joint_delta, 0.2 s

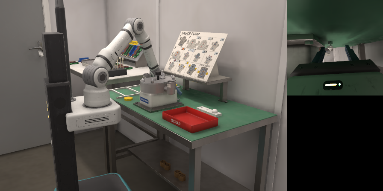R joints -24 46 108 -69 67 -29, 578 24 35, 24 -83 -50, 96 28 -1, 64. Torso joints 420. Base. Camera -307 -1525 529, 38 89 -27, 92 -40 -2

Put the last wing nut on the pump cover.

R522513501476486511500 B500500500
